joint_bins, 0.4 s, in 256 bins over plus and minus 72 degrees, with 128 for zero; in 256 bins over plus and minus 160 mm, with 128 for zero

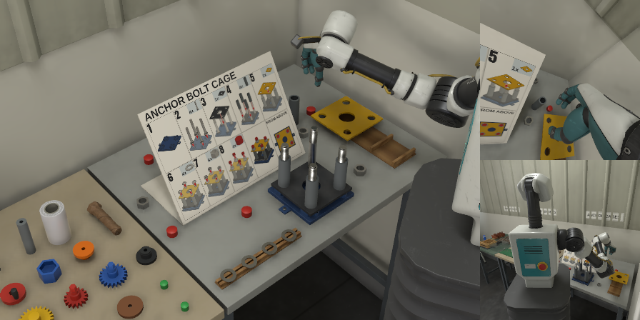R joints 16 37 93 8 -86 51, 476 -520 209, 0 0 -100, 61 -79 0, 47, tips 15 16 125, 23 78 126, 6 77 125, -10 41 66, -22 39 60. Torso joints 456. Base. Camera 104 957 1237, 28 -70 -66, -94 -35 -2

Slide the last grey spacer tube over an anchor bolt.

139 120 99 123 150 115 123 128 128 128 128 128 128 128 128 128 128 128 128 128 128 128 128 128 128 128
